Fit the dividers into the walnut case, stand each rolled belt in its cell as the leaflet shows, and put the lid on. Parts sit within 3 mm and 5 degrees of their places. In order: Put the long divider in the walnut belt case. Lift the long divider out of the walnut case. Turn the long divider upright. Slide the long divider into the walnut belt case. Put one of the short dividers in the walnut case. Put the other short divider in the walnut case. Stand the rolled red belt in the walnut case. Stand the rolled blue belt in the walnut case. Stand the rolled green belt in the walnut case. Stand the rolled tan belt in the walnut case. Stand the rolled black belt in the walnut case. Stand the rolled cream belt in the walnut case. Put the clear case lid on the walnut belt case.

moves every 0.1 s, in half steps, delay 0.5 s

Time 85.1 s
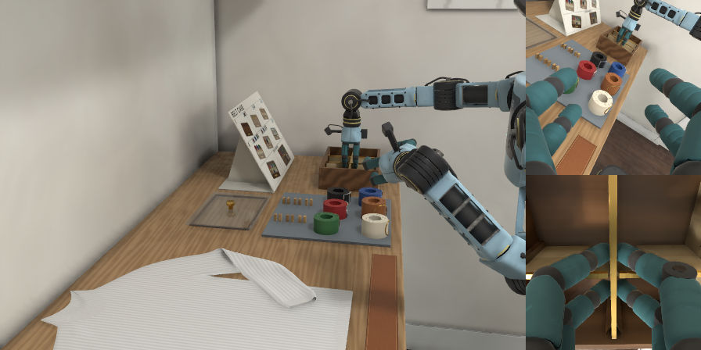C518 R576643725501600501520499598000t519492631i519508631m481508631r481492630e646579695 L569590552492520598590459516059t519538631i519462631m481462631r481538631e631629496

Ri500501500
hold
hold
R502470498
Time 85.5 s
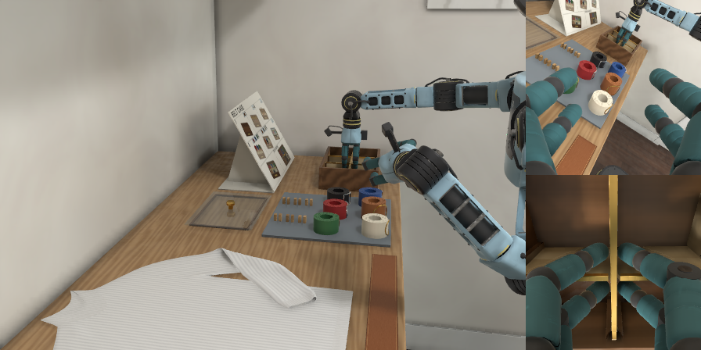C518 R576644725501600501520499598009t519487631i519512631m481512631r481488631e646579695 L569590552492520598590459516059t519538631i519462631m481462631r481538631e631629496

R502442496500500502500i500499500m500499500
R496414478499496506500t500504499i500494498m500494498r500505499
R489404451499494512500t499500500i500499500m500499500r500499500
R478416418498488520500t500503499i500495498m500495498r500504499
R470434389500486526500t500501501i500500501m500500501r500500501
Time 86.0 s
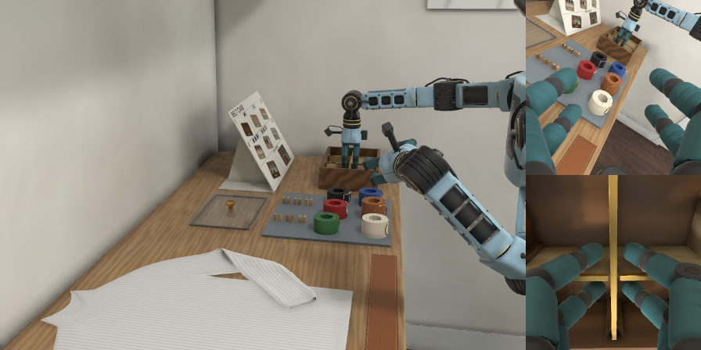C518 R576644725501600501520499598015t519484631i519516631m481515631r481485631e646579695 L569590552492520598590459516059t519538631i519462631m481462631r481538631e631629496

R464458368499482532500t500502499i500497499m500497499r500504499
R461472356499480534500t500501501i500500501m500500501r500501501
R460486348497480536500t500503499i500495499m500495499r500505499
R458494345496480538500t500502501i500499501m500500501r500501501
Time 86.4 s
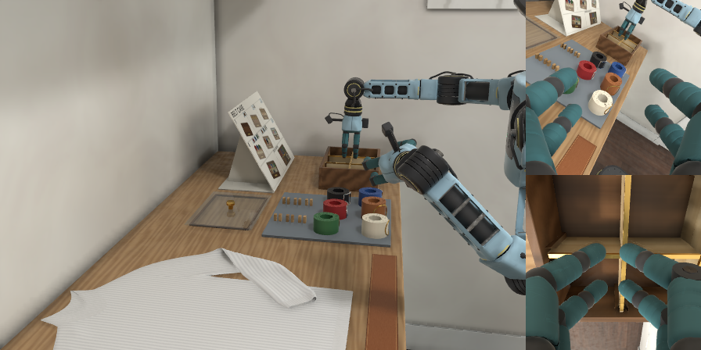C518 R574631721496600501518500598011t518486631i519513630m481513630r481486630e649575698 L569590552492520598590459516059t519538631i519462631m481462631r481538631e631629496

R457498343496478538500t500503498i500495498m500495498r500505498
R456500345496478538500t500501501i500500501m500500501r500500501e487514493
R458504349496478538500t500502499i500497499m500496499r500503499
R460510354497480536500t500502501i500498501m500498501r500502501
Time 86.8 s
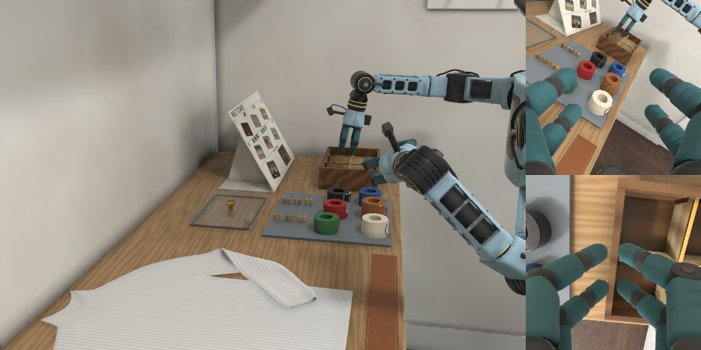C518 R568624700479598500508501600008t519488631i519512630m481511630r481488630e656574701 L569590552492520598590459515059t519538631i519462631m481462631r481538631e631629496

R463520362497480534500t500504501i500497501m500497501r500503501
R466528370497482532500t500503501m500497501r500503501
R471542387497484528500m500499500r500502500
R475554403498486526500t500507497i500490496m500490496r500510496
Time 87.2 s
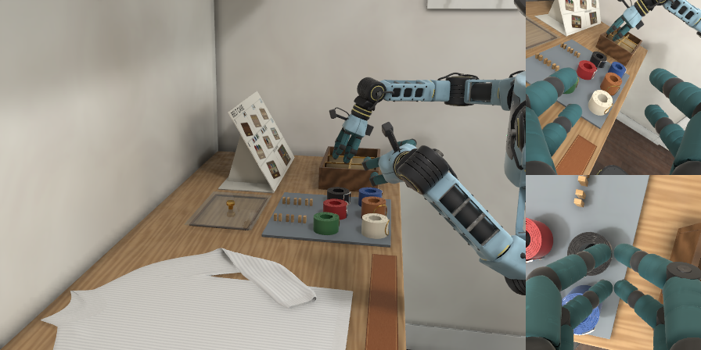C518 R560623676460591496496502600002t519490630i519509630m481508630r481491630e656577701 L569590552492520598590459516059t519538631i519462631m481462631r481538631e631629496

R483566428498490520500t500514492i500479488m500479488r500521488
R491568451499492514500t500516491i500477486m500476486r500524486
R496552474t500508496i500487493m500486493r500514493
R499530488t500501499i500496498m500496498r500504498
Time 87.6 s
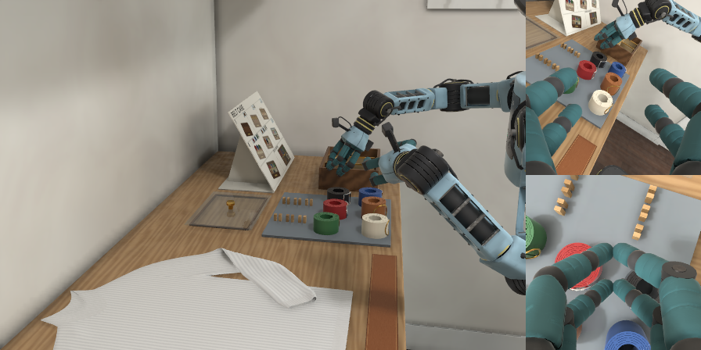C518 R554626654445583491485502599000t519493632i519507631m481507631r481493632e651581698 L569590552492520598590459516059t519538631i519462631m481462631r481538631e631628496

hold
Ri500496498m500496498r500504498
Rt500502499i500496498m500496498r500504498
hold
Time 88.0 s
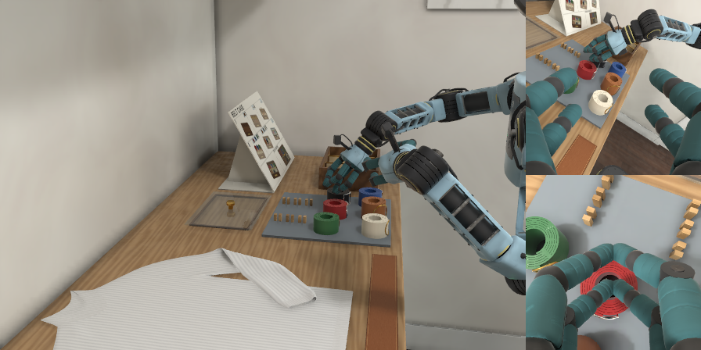C518 R550636642437577487480501598000t519495630i519505631m481505631r481494631e647587694 L569590552492520598590459516059t519538631i519462631m481462631r481538631e631628496

hold
hold
R502500502i500497498m500496498
Rt500502499r500504498
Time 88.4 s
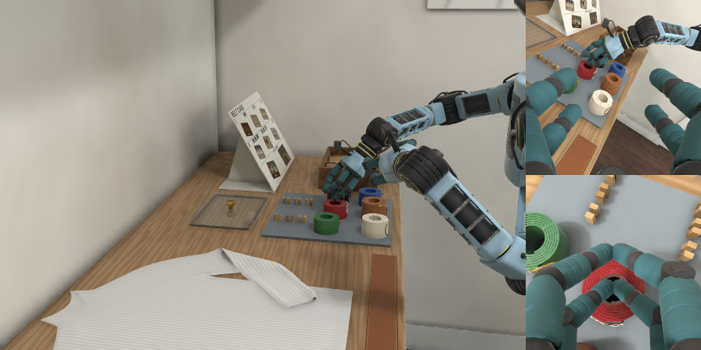C518 R550639641437576486479501598000t519493631i519506631m481506631r481493631e647589693 L569590552492520598590459516059t519538631i519462631m481462631r481538631e631628496

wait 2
R504506500
R504516498502498500500
R502522498m500497498
R502522498r500503498
R502514500t500498500i500501500m500501499r500499499
Rt500492500i500508500m500508500r500492500
Rt500488501i500512501m500513501r500488501
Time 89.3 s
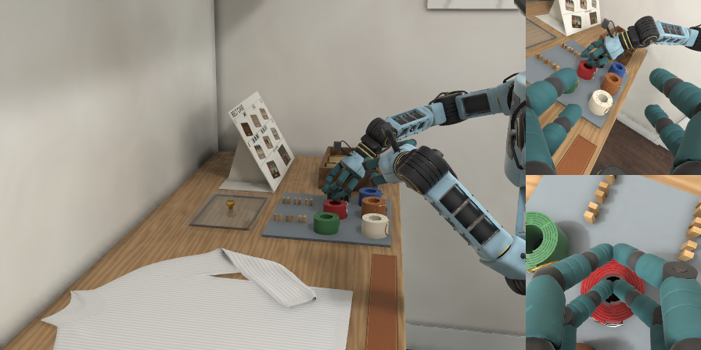C518 R550640641437576486479501598000t519493630i519507630m481506631r481493631e647590693 L569590552492520598590459516059t519538631i519462631m481462631r481538631e631628496

Rr500488501
Rm500513502r500487502
Rt500498500m500513503r500487503
Ri500501500m500514503r500486503
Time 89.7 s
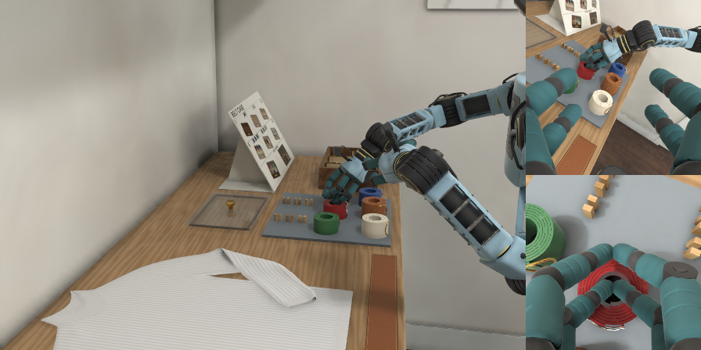C518 R550643641437576486478500598000t519492630i519507630m481507630r481493630e647591693 L569590552492520598590459516059t519538631i519462631m481462631r481538631e631628496

Rt500501500m500515504r500484504
R502498500i500499500m500517504r500483504
R502490500m500518505r500481505
R502472500m500519505r500480505
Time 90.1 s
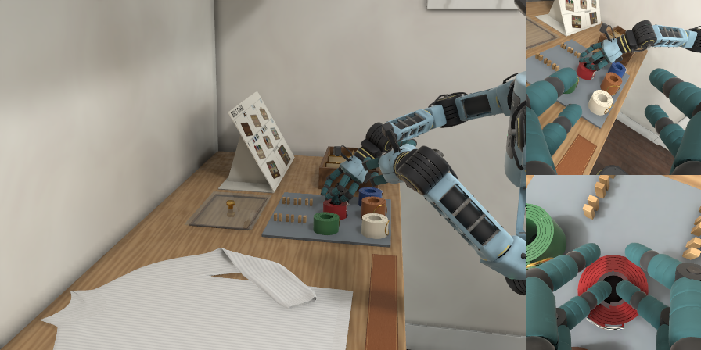C518 R550643641437576486478500598021t519481631i519518631m481510628r481490628e647591693 L569590552492520598590459516059t519538631i519462631m481462631r481538631e631628496

R502448500m500521505r500479505
R504430500m500522505r500477505
R504424500m500524505r500476506
R502442500m500525506r500474506
Rm500527506r500473506
Rm500529505r500471505
Rm500530505r500470505
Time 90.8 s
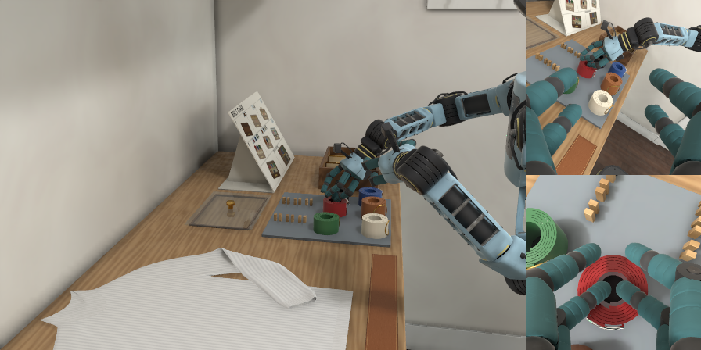C518 R550639641437576486478500598019t519482631i519518631m481510628r481490628e647590693 L569590552492520598590459516059t519538631i519462631m481462631r481538631e631628496

Rm500532505r500468505
Rm500534505r500467505
R505480509m500535505r500465505
R506452525m500537504r500464504e509472513
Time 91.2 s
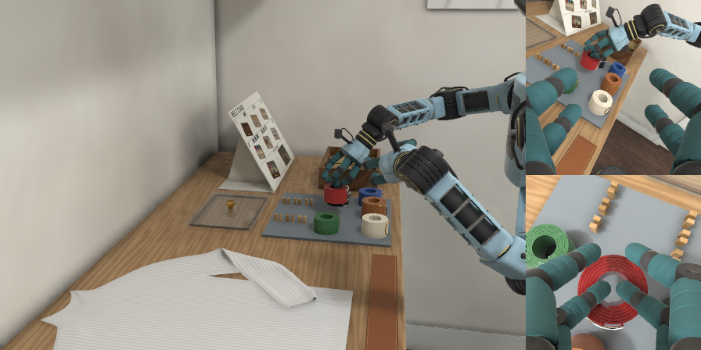C518 R550630641437576486478500598019t519482631i519518631m481510629r481490629e647586695 L569590552492520598590459516059t519538631i519462631m481462631r481538631e631628496

R511432557500504500500m500538504r500462504
R515430596500506500500m500540504r500461504
R520444630500508500500m500541504r500459504
R523464655500510500500m500543503r500458503
R524478667498510500500m500545503r500456503
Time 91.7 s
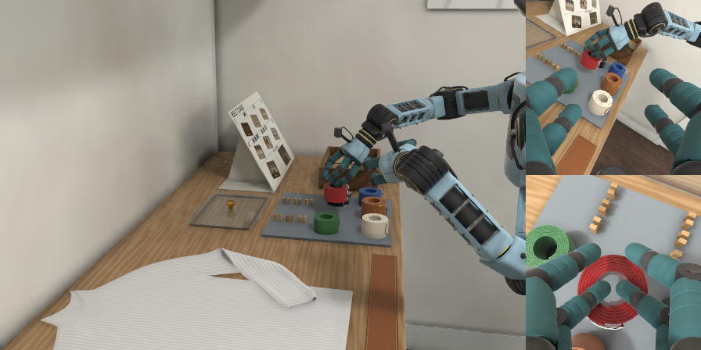C518 R550629642437576486478500598019t519482631i519518631m481510629r481490629e647586695 L569590552492520598590459516059t519538631i519462631m481462631r481538631e631628496

R526490671500512500500m500546502r500455502
R526494669500512500500m500548502r500453502
R526498667500512500500m500549502r500452502
R525504659500510500500m500551501r500450501
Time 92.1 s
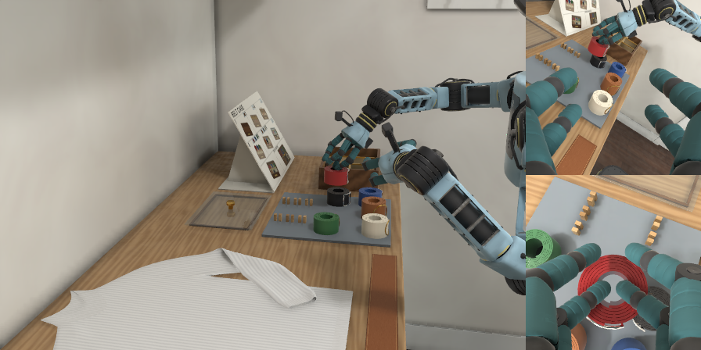C518 R552619655436576488481500598019t519482631i519518631m481510629r481490629e654580700 L569590552492520598590459515059t519538631i519462631m481462631r481538631e631628496

R524510649502510500500r500449501
R522520631502508500500
R518534606502508500500m500552501
R513534574
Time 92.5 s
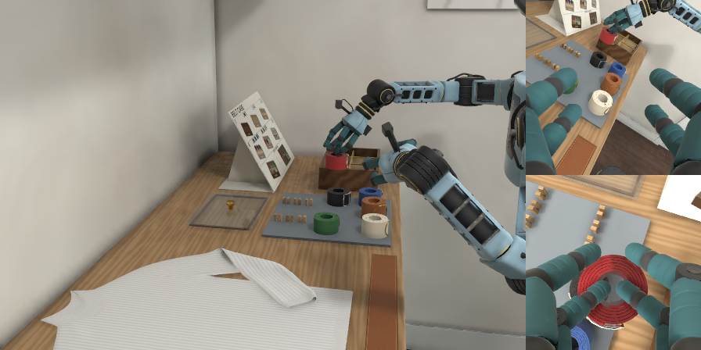C518 R555617682436576491487500599019t519482631i519518631m481510629r481490629e665577704 L569590552492520598590459516059t519538631i519462631m481462631r481538631e631628496

R508522539
hold
hold
hold
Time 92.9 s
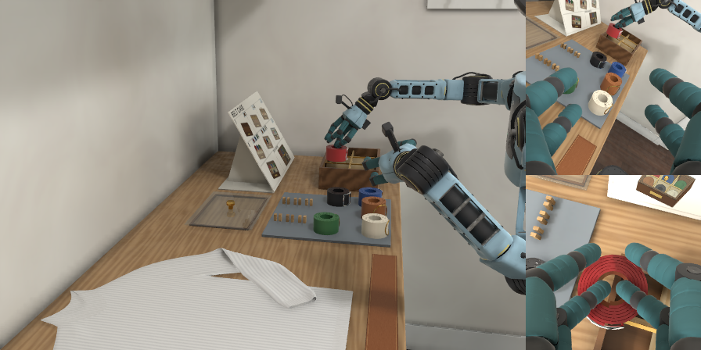C518 R558618707436576494492501600019t519482631i519518631m481510629r481490629e671577705 L569590552492520598590459516059t519538631i519462631m481462631r481538631e631628496

R502498498
R502502498
R500520498
R500542498500502500500
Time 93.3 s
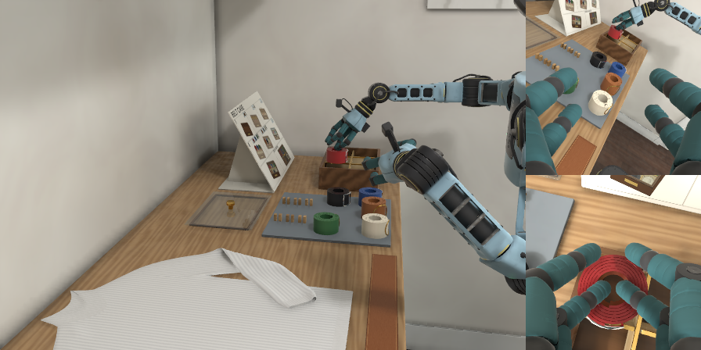C518 R560623717435576496494500600019t519482631i519518631m481510629r481490629e671578705 L569590552492520598590459516059t519538631i519462631m481462631r481538631e631628496

R500564496
R502574496e492518495
R504572498e492518495
R504562498e490516495
R504548498
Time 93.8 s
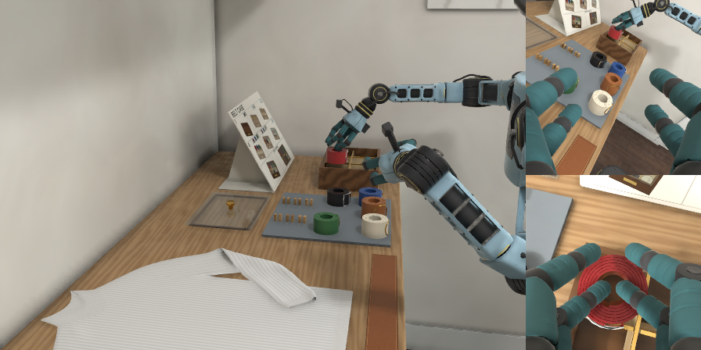C518 R560624717435576496494500600019t519482631i519518631m481510629r481490629e671579705 L569590552492520598590459516059t519538631i519462631m481462631r481538631e631628496

R502536498
R502522498
R502510498
hold
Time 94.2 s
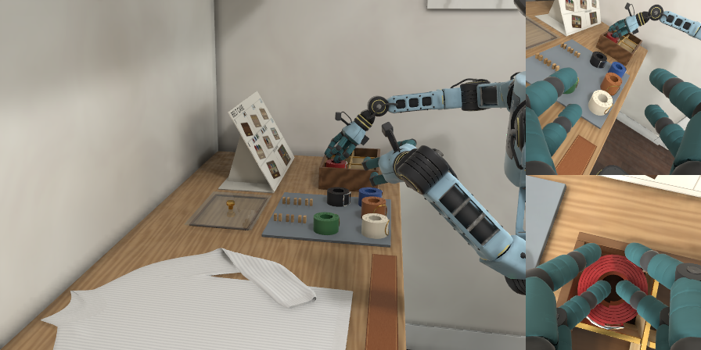C518 R560635717435576497495500600019t519482631i519518631m481510629r481490629e670582705 L569590552492520598590459516059t519538631i519462631m481462631r481538631e631628496

Rt500505500i500495500m500523506r500477506
Rm500506504r500494504
Rt500505500i500495500m500501503r500499503
Rt500506500i500495500m500499502r500501502
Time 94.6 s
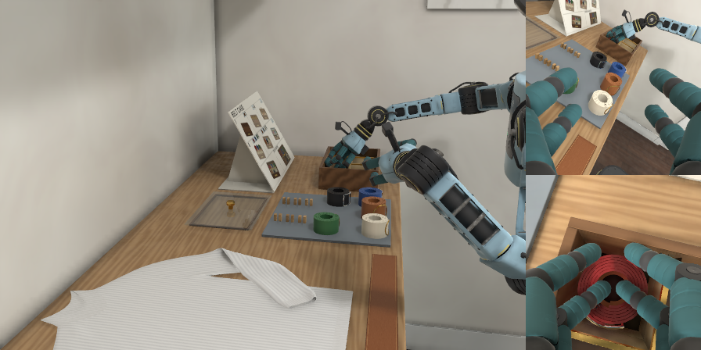C518 R560642717435576497495500600018t519482631i519517631m481510629r481490629e669584704 L569590552492520598590459516059t519538631i519462631m481462631r481538631e631628496

Rt500505500i500495500m500497501r500503501
Rt500506500i500495500m500495500r500505500
Rt500506500i500495500
Rt500502499i500498499m500498499r500502499
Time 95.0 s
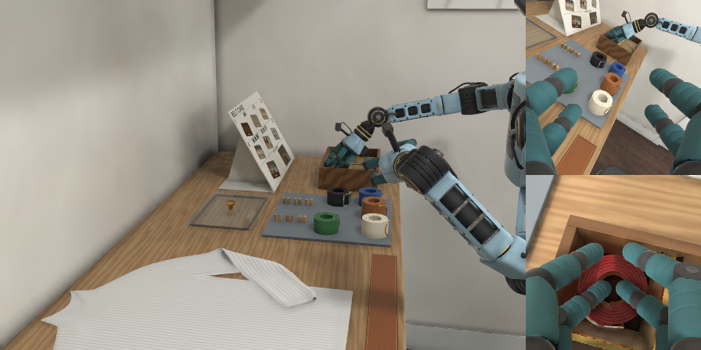C518 R560643717435576497495500600013t519486631i519514631m481510630r481490630e669584704 L569590552492520598590459516059t519538631i519462631m481462631r481538631e631628496

Rt500507497i500489496m500489495r500511495
Rt500508496i500486494m500485493r500515493
Rt500509496i500486494m500485493r500515493
Rt500503499i500495498m500494498r500507498
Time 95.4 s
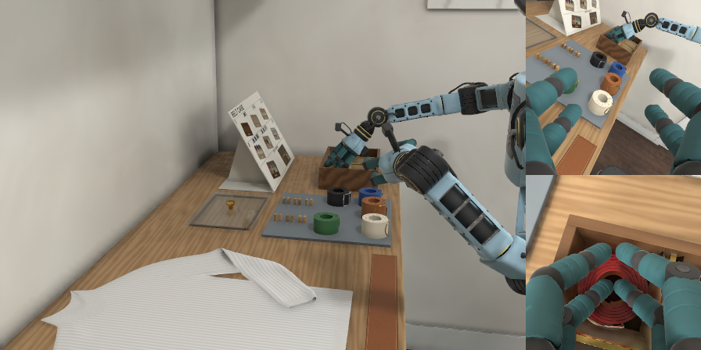C518 R560643717435576497495500600001t519492631i519509631m481507631r481493631e669584704 L569590552492520598590459516059t519538631i519462631m481462631r481538631e631628496

Ri500496498r500506498
Rt500502499
Rm500494497r500506497
R502498496
Ri500496498r500505497
Rm500495497
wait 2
R500466498m500495498
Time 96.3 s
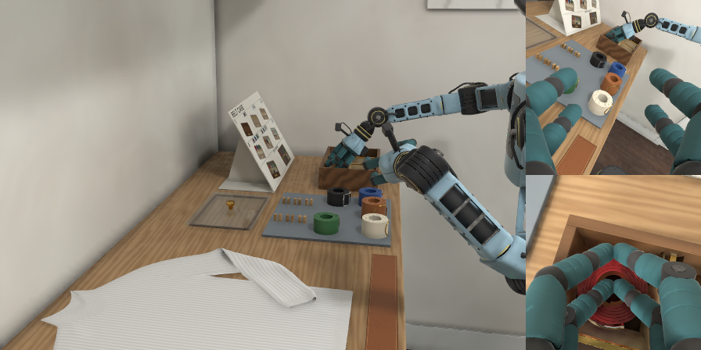C518 R560643717435576497495500600000t519494631i519507631m481506632r481494632e669584704 L569590552492520598590459516059t519538631i519462631m481462631r481538631e631628496

R503436494t500502499
R511406473500494500500
R521400446500488500500m500495498r500504498
R535414409500482500500
R546442378500476500500
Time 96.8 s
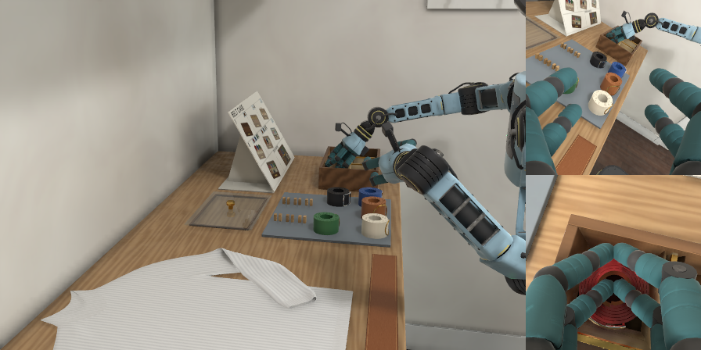C518 R560643716435576497495500600000t519494631i519507631m481506631r481494631e669584704 L569590552492520598590459516059t519538631i519462631m481462631r481538631e631628496

R552468354498470500500
R557486345498468500500m500496498
R557502345498468500500
R554514350498470500500
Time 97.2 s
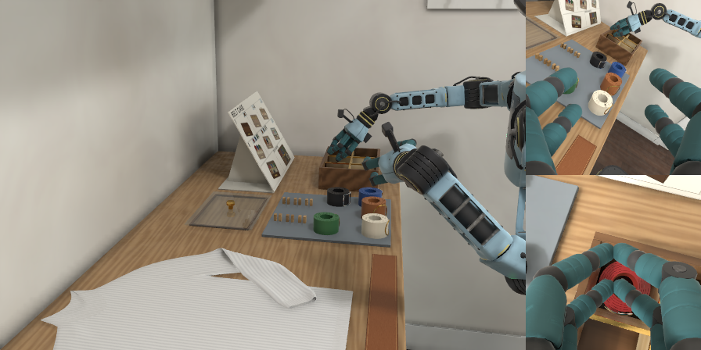C518 R562629711435576495492500600000t519494631i519507631m481507631r481494631e672580705 L569590552492520598590459516059t519538631i519462631m481462631r481538631e631628496

R549532368498472500500t500502499i500497498
R543552388498476500500r500504498
R532568419498482500500
R521574446498488500500
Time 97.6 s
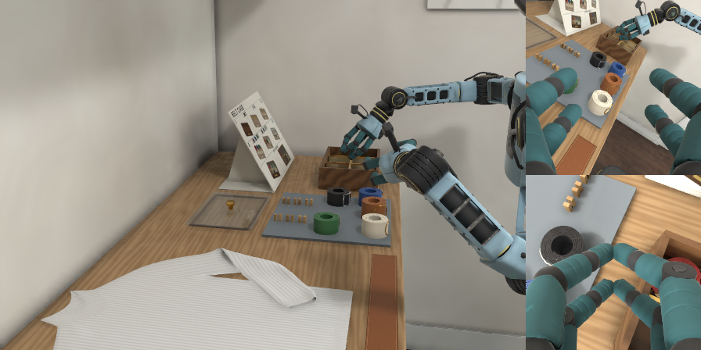C518 R570623689436576485477499597000t519494631i519507631m481506631r481494631e680577707 L569590552492520598590459515059t519538631i519462631m481462631r481538631e631628496

R513556471
R507532487
hold
hold
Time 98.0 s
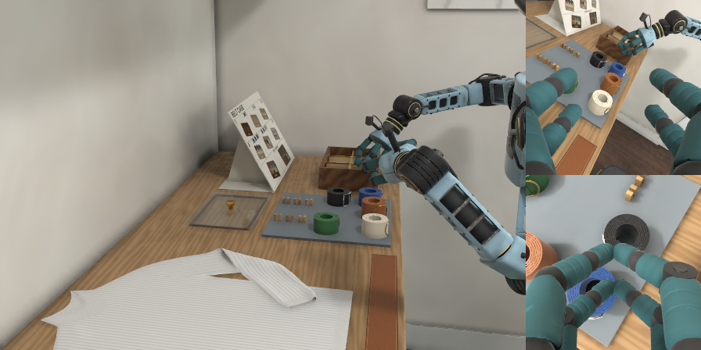C518 R578629668439576476463499593000t519494631i519507630m481507631r481494631e683577706 L569590552492520598590459516059t519538631i519462631m481462631r481538631e631628496

hold
Rr500503498
hold
Rm500497498
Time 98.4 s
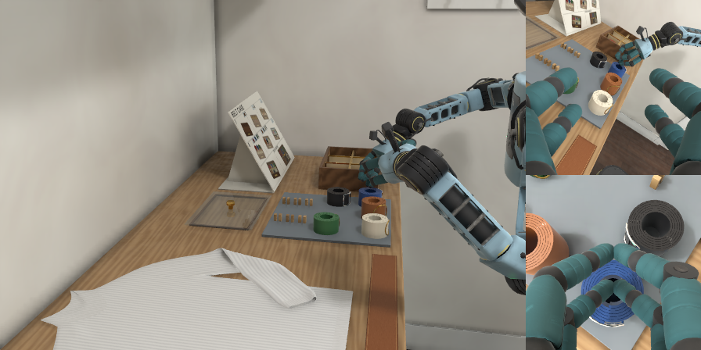C518 R579637663440576473460500592000t519494631i519507630m481506631r481494631e682581706 L569590552492520598590459516059t519538631i519462631m481462631r481538631e631628496

R502508498
R502516498e496496502
R502522498e492502499
R500520500t500501499
Rt500498500i500500499m500501500r500499500
Rt500491501i500507501m500509501r500491501
R502502498t500487501i500512501m500514501r500486501
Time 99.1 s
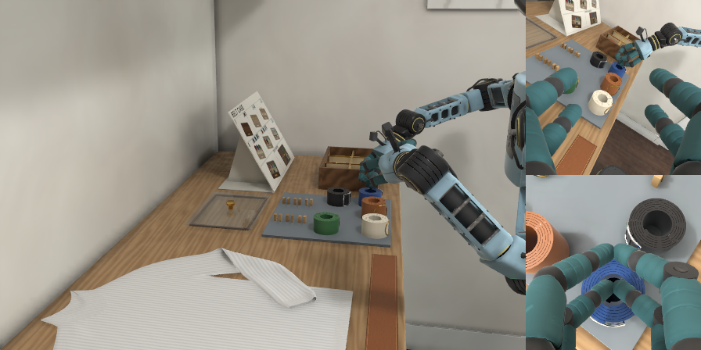C518 R579638663440576473460500591000t519494631i519507630m481506630r481493630e682581706 L569590552492520598590459516059t519538631i519462631m481462631r481538631e631628496

Rm500514501r500487501
Rt500494500m500514502r500486502
R502502500m500514503r500486503
Ri500501500m500515504r500484504
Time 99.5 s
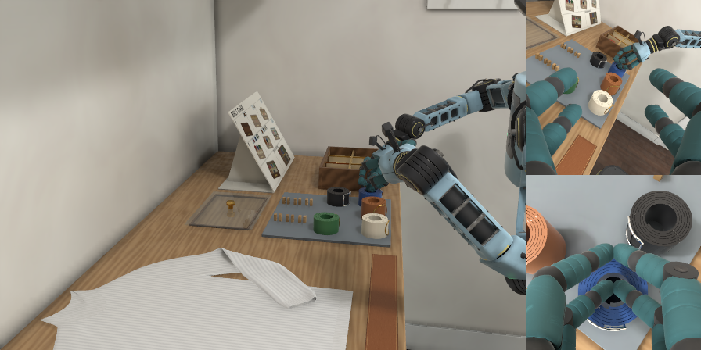C518 R579642663440576473460500591000t519493630i519507630m481507630r481493630e681581706 L569590552492520598590459516059t519538631i519462631m481462631r481538631e631628496

Rt500501500m500516504r500483504
R502498500m500517504r500481504
R502490500m500519505r500480505
R502472500i500499500m500520505r500478505
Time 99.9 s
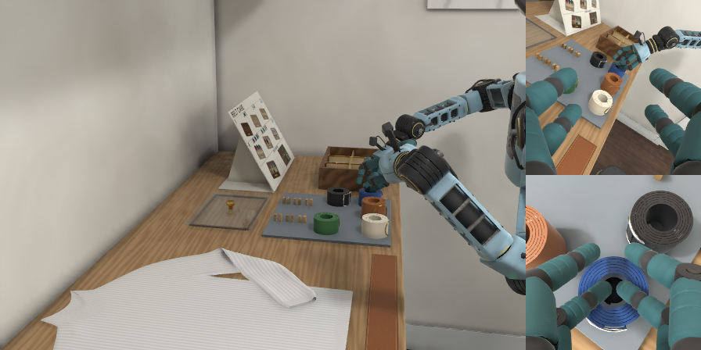C518 R579642663440576473460500591020t519481631i519518631m481510628r481491628e681581706 L569590552492520598590459516059t519538631i519462631m481462631r481538631e631628496

R502448500m500522505r500477505
R502430498m500523505r500476505
R502424498m500525505r500474505
R502444498m500526505r500472505
R502468498m500528505r500470505
Rm500529505r500469505
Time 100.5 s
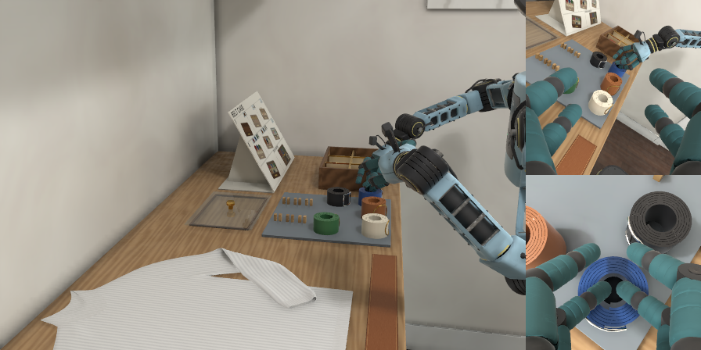C518 R579640663440576473460500592021t519482631i519519631m481510628r481490628e681581706 L569590552492520598590459516059t519538631i519462631m481462631r481538631e631628496

Rm500531505r500467505
Rm500533505r500465505
Rm500534505r500464505
R499482506500502500500m500536505r500462505
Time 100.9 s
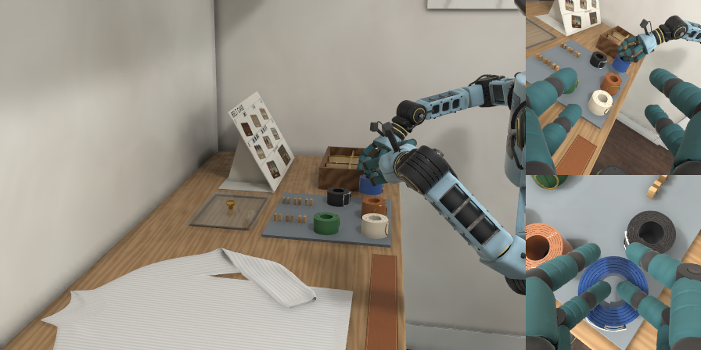C518 R579630663440576474460500592020t519482631i519518631m481510628r481490628e683578706 L569590552492520598590459516059t519538631i519462631m481462631r481538631e631628496

R498456518500504500500m500538505r500460505
R492438543502506500500m500540505r500458504
R487434577502510500500m500542505r500457504
R482444607502514500500m500544504r500456503
R478458628502518500500m500545503r500454503
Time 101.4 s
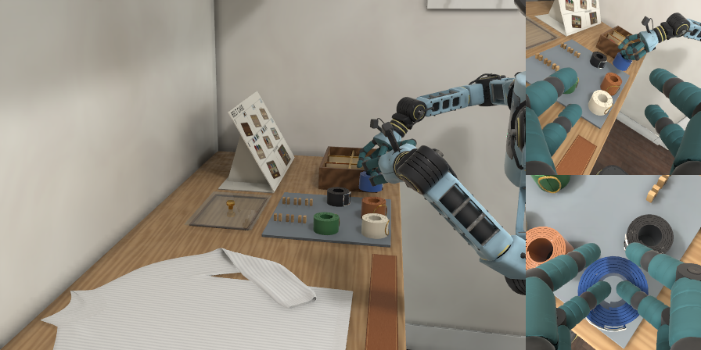C518 R579628663440576473460500591020t519482631i519518631m481510628r481490628e683577706 L569590552492520598590459516059t519538631i519462631m481462631r481538631e631628496

R475474640502520500500m500547502r500453502
R472486646502520500500m500549502r500451502
R472492648502520500500m500551502r500450502
R474496648502522500500m500552501r500449501
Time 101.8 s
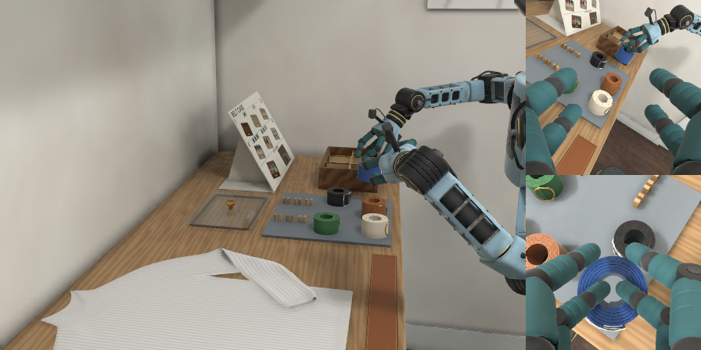C518 R578621669440576476462500593020t519482631i519518631m481510629r481489629e684575707 L569590552492520598590459516059t519538631i519462631m481462631r481538631e631628496

R474498646502522500500m500553501e468502499
R477502640502522500500e458504498
R475506632504520500500e454504496
R478512624504518500500
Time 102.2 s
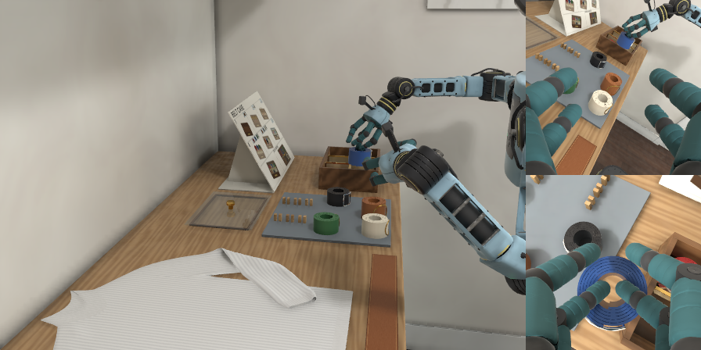C518 R573615691438576482472499596020t519482631i519518631m481510629r481489629e684574707 L569590552492520598590459516059t519538631i519462631m481462631r481538631e631628496

R482522607504516500500
R486532585504514500500
R491534557
R495524532
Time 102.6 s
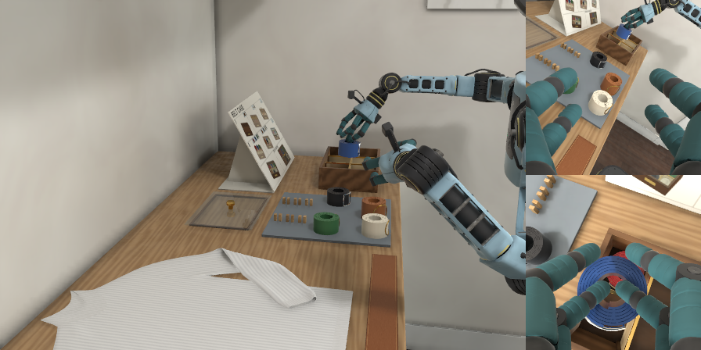C518 R568615716436576489483500599020t519482631i519518631m481510629r481489629e679575707 L569590552492520598590459516059t519538631i519462631m481462631r481538631e631629496

hold
R502502502502502500500
hold
R502498498
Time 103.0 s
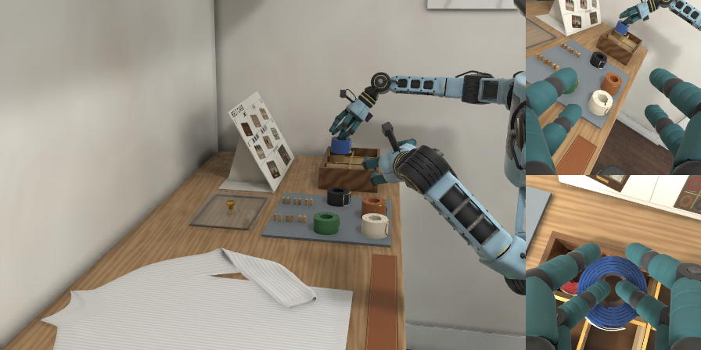C518 R565618734436576495491499600020t519482631i519518631m481510629r481489629e671576706 L569590552492520598590459516059t519538631i519462631m481462631r481538631e631629496

R502500498
R500518498
R500540496
R502562496
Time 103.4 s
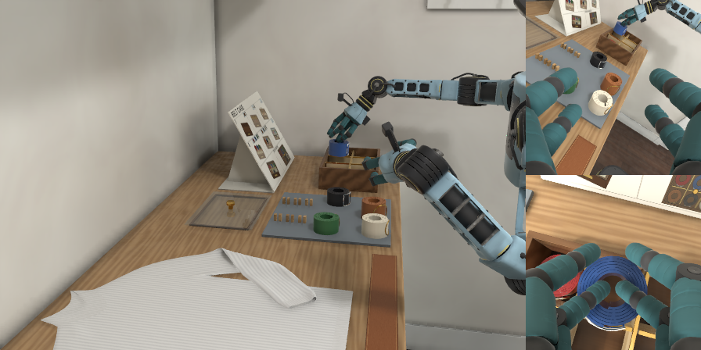C518 R564622738435576497494498600020t519482631i519518631m481510629r481489629e668578705 L569590552492520598590459516059t519538631i519462631m481462631r481538631e631629496

R502574496
R502572496
R502562498
R504548498
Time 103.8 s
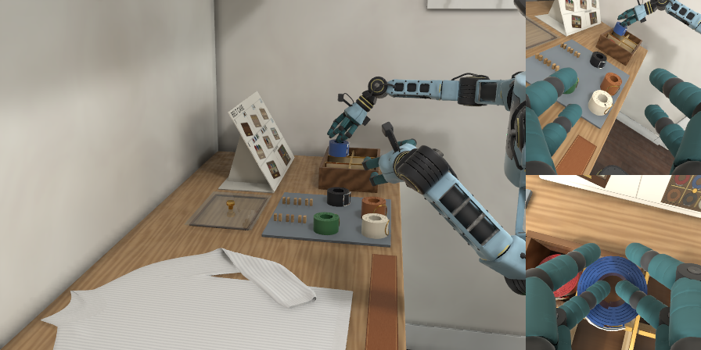C518 R564622739435576498494498600020t519482631i519518631m481510629r481489629e668578705 L569590552492520598590459516059t519538631i519462631m481462631r481538631e631629496

R504538498
R502524496
hold
hold
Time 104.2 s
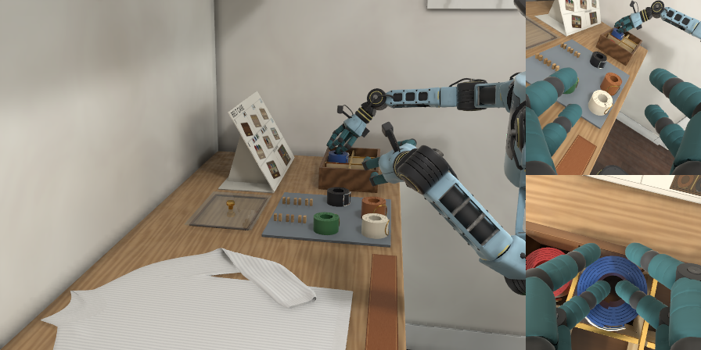C518 R564634738435576498494498600020t519482631i519518631m481510629r481489629e667582704 L569590552492520598590459516059t519538631i519462631m481462631r481538631e631629496

Rt500505500i500495500m500526507r500473507
Rm500507504r500493504
Rt500506500i500495500m500501503r500499503
Rt500506500i500495500m500497501r500502502
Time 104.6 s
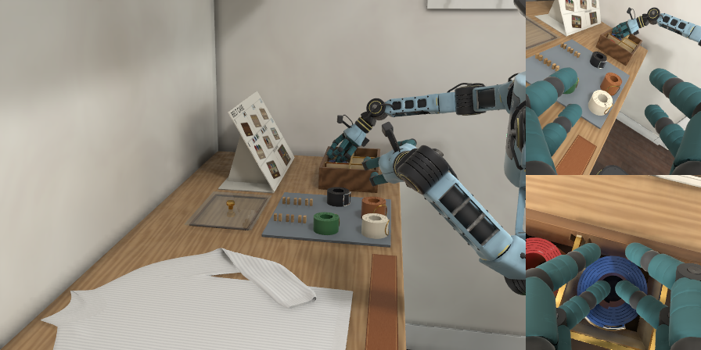C518 R564641738435576498494498600020t519482631i519518631m481510629r481489629e666585703 L569590552492520598590459516059t519538631i519462631m481462631r481538631e631629496

Rt500506500i500495500m500496500r500503501
Rt500506500i500495500m500495500r500504500
Rt500506500i500495500r500504500
Ri500495500
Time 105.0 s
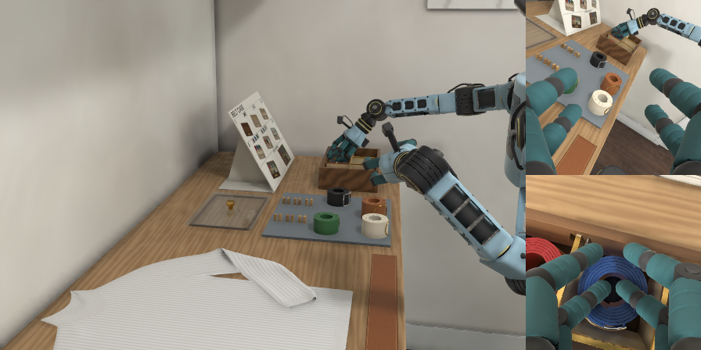C518 R564641738435576498494498600014t519485631i519515631m481510630r481490630e666585703 L569590552492520598590459516059t519538631i519462631m481462631r481538631e631629496

Rt500503498i500495498m500494497r500506498
Rt500505497i500492497m500491496r500509496
Rt500504498i500495497m500493497r500506497
Rt500505499i500494498m500493497r500507497
